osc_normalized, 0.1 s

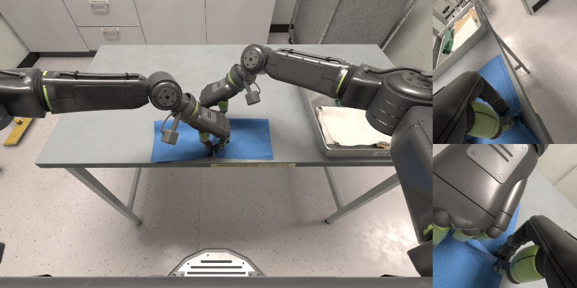R 528 8 840, 1 1 -100, -1 100 1, 0, tips 15 35 125, 24 49 125, 7 51 127, -10 43 56, -22 42 51. L 422 4 839, 0 -1 -100, -1 100 -1, 0, tips 13 -36 125, 17 -51 125, 6 -50 126, -10 -43 56, -22 -42 51. Base. Head 0 55. Camera 95 0 1327, 57 0 -82, 0 -100 0

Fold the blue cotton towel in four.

[-0.002, -0.005, 0.041, 0.000, 0.000, 0.000, 1.00, 0.000, 0.000, 0.000, 0.000, 0.000, 0.000, 0.000, 0.000, 0.000, 0.000, 0.000, 0.000, 0.000, 0.000, 0.000, 0.003, 0.002, 0.039, 0.000, 0.000, 0.000, 1.00, 0.000, 0.000, 0.000, 0.000, 0.000, 0.000, 0.000, 0.000, 0.000, 0.000, 0.000, 0.000, 0.000, 0.000, 0.000, 0.000, 0.000, 0.000, 0.000, 0.000]
